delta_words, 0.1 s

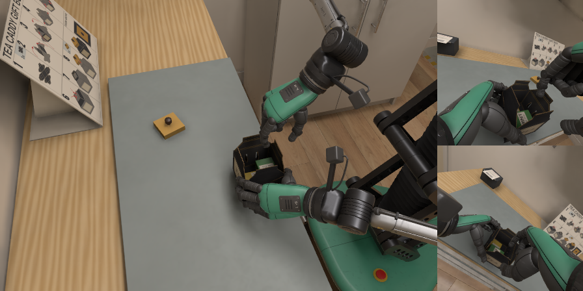R 118 591 500, 1 100 0, -96 1 -27, 25, tips 15 21 124, 15 78 126, 6 44 74, -10 40 66, -22 39 60. L 85 668 456, -20 57 80, 97 0 24, 93, tips 15 9 124, 21 -99 125, 4 -98 125, -12 -98 122, -28 -93 108. Base. Camera 742, -1 77 63, 100 2 0

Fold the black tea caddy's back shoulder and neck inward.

R down 5 close 12t500508500i500488500m500500500r500500501l500500500 L right 1 down 4 tipright 1 close 15t498484503i499510502m499509500r500502500l500500500
